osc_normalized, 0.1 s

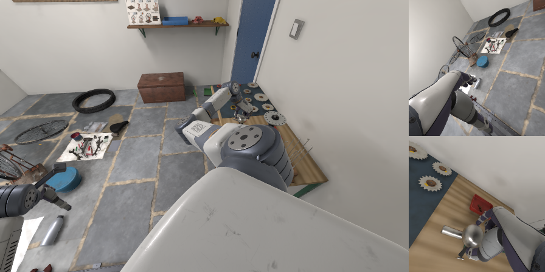R 192 -746 107, 1 -1 -100, -92 -40 0, 39, tips 14 10 124, 16 84 125, 7 45 63, -10 43 56, -22 41 51. L 623 50 144, 0 0 -100, -100 0 0, 96, tips 15 12 123, 21 -106 124, 4 -106 125, -13 -107 122, -28 -104 102. Base. Head -61 49. Camera 88 -69 662, 32 -58 -75, -88 -48 0

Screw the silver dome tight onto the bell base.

[0.004, -0.003, 0.065, 0.000, 0.000, 0.000, -0.27, -0.003, 0.017, 0.006, -0.005, -0.012, 0.006, 0.000, 0.000, 0.007, 0.000, 0.000, 0.000, 0.000, -0.006, 0.001, 0.000, 0.000, 0.000, 0.000, 0.000, 0.000, -1.00, 0.000, 0.000, 0.000, 0.000, 0.000, 0.000, 0.000, 0.000, 0.000, 0.000, 0.000, 0.000, 0.000, 0.000, 0.000, 0.000, 0.000, 0.000, 0.000, 0.000]
